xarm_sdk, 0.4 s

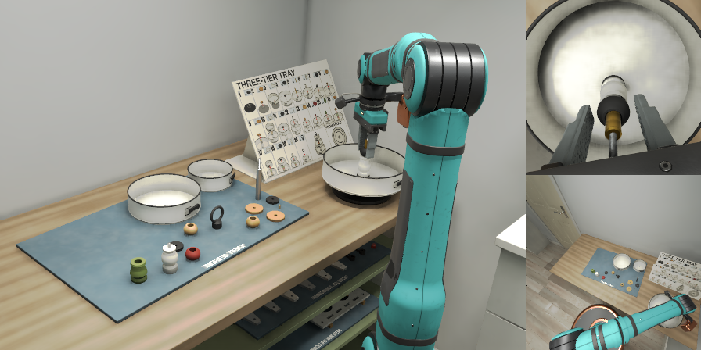R 630 1 879, 0 0 -100, 97 26 0, 45. Camera -835 310 1497, 90 -2 -43, 0 -100 4
arm.set_servo_cartesian([630.1, 1.5, 878.8, -179.9, 0.0, 104.9])
arm.set_gripper_position(348)

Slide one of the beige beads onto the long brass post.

arm.set_servo_cartesian([625.7, 7.7, 947.8, -179.9, 0.0, 104.9])
